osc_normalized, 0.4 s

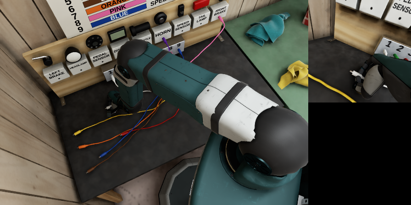R 596 -156 -1, 28 25 -93, 70 -71 2, 0, tips 19 35 106, 19 56 107, 6 43 68. Base. Camera 188 181 990, 21 -39 -90, -92 -39 -4

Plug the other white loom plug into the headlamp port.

[0.006, 0.000, 0.126, 0.000, 0.000, 0.000, 1.00, -0.009, -0.050, 0.031, -0.011, 0.049, 0.031, 0.000, 0.000, -0.022, 0.000, 0.000, 0.000]
